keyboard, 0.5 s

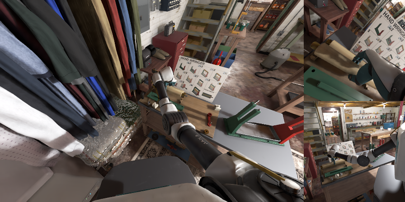R 125 567 606, -5 100 -4, 51 6 86, 37, tips 15 21 124, 23 74 125, 6 74 125, -10 43 56, -22 42 51. Base. Head -8 48. Camera 666, 0 77 64, 100 0 0

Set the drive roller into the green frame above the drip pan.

> d43 r70 w44 i14 q9 j3 x15
